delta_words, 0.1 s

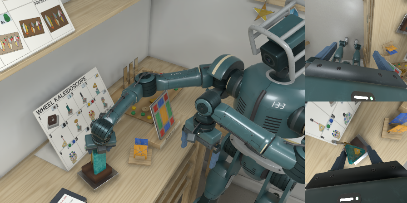R -151 985 990, -13 90 42, 96 1 27, 62. L 199 804 809, 0 100 0, -69 0 72, 110. Base. Camera 1145, 4 60 80, 100 -6 0

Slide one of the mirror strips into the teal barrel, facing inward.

R up 4 B500500500
